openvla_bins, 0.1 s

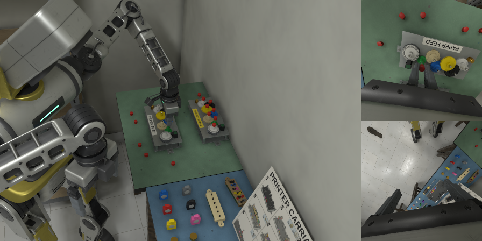R -185 155 815, -5 71 70, 47 -61 64, 110. L -49 1 1466, -4 71 70, -25 -69 68, 14. Base. Camera 1129, 5 -71 -70

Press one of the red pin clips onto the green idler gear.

128 128 128 128 128 128 255 128 130 130 128 128 128 0 128 128 128
